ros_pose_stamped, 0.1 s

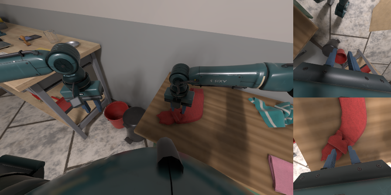R 441 -91 869, 7 -18 -98, -29 -94 15, 38. L 334 253 949, 0 0 -100, -27 96 0, 34. Base. Camera 108 12 1295, 67 10 -73, 15 -99 0
right_pose: {position: {x: 0.4410, y: -0.0911, z: 0.8693}, orientation: {x: 0.985, y: -0.145, z: 0.047, w: 0.085}}
right_gripper: {position: 0.0375}
left_pose: {position: {x: 0.3336, y: 0.2527, z: 0.9486}, orientation: {x: 0.135, y: -0.991, z: -0.001, w: 0.001}}
left_gripper: {position: 0.0339}
base: {forward: 0.0000, left: 0.0000, turn_left: 0.000}

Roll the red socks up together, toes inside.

right_pose: {position: {x: 0.4255, y: -0.0822, z: 0.8631}, orientation: {x: 0.940, y: -0.332, z: 0.057, w: 0.064}}
left_pose: {position: {x: 0.3336, y: 0.2526, z: 0.9486}, orientation: {x: 0.135, y: -0.991, z: -0.001, w: 0.001}}
base: {forward: 0.0002, left: -0.0002, turn_left: -0.001}
